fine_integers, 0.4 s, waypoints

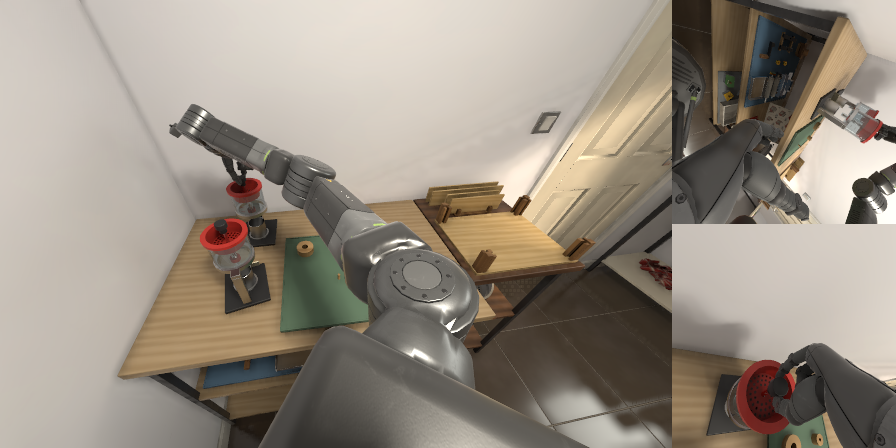R 597 -516 1120, 1 0 -100, 17 -99 0, 11, tips 12 28 123, 24 64 125, 7 44 63, -10 41 57, -21 41 52. L 256 48 951, -4 -91 42, -30 41 86, 96, tips 15 12 123, 21 -106 124, 4 -106 125, -13 -107 122, -28 -104 102. Base. Head -63 41. Camera 27 -75 1481, 35 -68 -65, -89 -46 0
59705,-51630,112039,31290,2644,141,1095,1246,2824,12332,2369,6423,12541,680,4414,6333,-1015,4148,5688,-2147,4096,5174,25563,4761,95067,11250,-2141,2477,9600,1503,1196,12309,2111,-10564,12424,401,-10618,12530,-1255,-10691,12154,-2815,-10436,10223,0,0,0,-10970,7072

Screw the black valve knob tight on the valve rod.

59848,-51546,112180,31312,-1512,-8,0,1300,2711,12332,2304,6496,12535,680,4431,6406,-1056,4183,5667,-2115,4116,5153,25737,4768,95022,11259,-2133,2466,9600,1500,1194,12310,2112,-10562,12425,401,-10616,12531,-1257,-10691,12154,-2816,-10435,10224,7,8,2,-10966,7072
